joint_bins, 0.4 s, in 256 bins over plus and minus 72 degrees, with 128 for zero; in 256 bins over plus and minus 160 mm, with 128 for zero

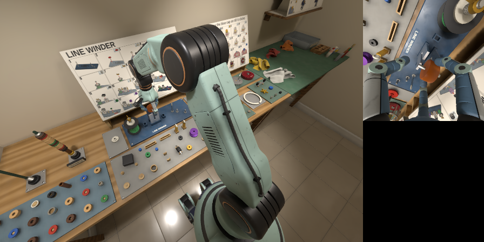R joints -6 29 85 -1 57 5, 536 53 133, -1 0 -100, 100 2 -1, 56, tips 0 -41 147, 30 18 147, -29 16 147. Torso joints 246. Base. Camera 36 171 669, 51 -32 -80, -53 -85 0

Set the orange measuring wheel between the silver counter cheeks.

128 130 128 129 127 128 73 128 128 128 128 128 128 128 128 128 128 128 128 128
